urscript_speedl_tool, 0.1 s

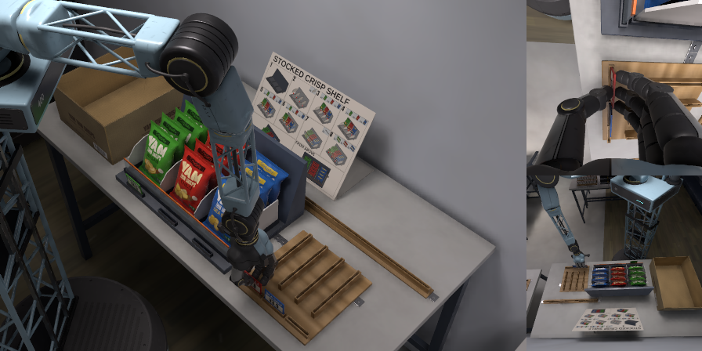R -24 1437 1024, 7 99 7, 71 -10 69, 0, tips 0 -13 177, 30 10 179, 0 10 179, -30 11 178. Base. Camera 1472, 0 72 70, 100 0 0

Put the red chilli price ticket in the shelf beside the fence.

speedl(in_tool([0.000, 0.000, 0.000, 0.00, 0.00, 0.00]), a=5)
rq_move(255)
set_thumb([0.000, 0.052, -0.016])
set_index([0.000, -0.017, -0.007])
set_middle([0.000, -0.027, -0.007])
set_ring([0.000, 0.031, -0.008])
set_base([0.000, 0.000, 0.00])
